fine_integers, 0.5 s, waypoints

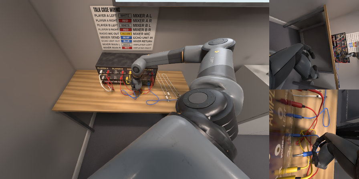R 502 -296 896, 63 26 -73, -71 -18 -68, 0, tips 15 37 108, 24 50 109, 6 45 64, -14 43 57. L 84 144 738, 21 -96 20, -87 -9 49, 12, tips 17 -26 108, 26 -66 109, 6 -44 75, -13 -40 67. Base. Head -35 52. Camera 111 -43 1443, 50 -36 -79, -58 -82 0
50182,-29592,89612,-19613,14671,-4920,0,1509,3671,10781,2416,4993,10934,560,4516,6397,-1354,4273,5690,8417,14394,73757,13331,-5876,10521,1215,1745,-2622,10759,2571,-6604,10871,560,-4370,7498,-1312,-4042,6667,0,0,0,-6164,9089

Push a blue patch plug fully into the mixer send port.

50673,-29992,89738,-19409,15166,-4582,43,1854,4853,10182,2322,3845,10129,560,4518,6382,-1341,4280,5674,8399,14404,73759,13330,-5876,10522,1235,1736,-2599,10716,2616,-6681,10874,560,-4368,7504,-1308,-4043,6658,-7,-1,-1,-6157,9089
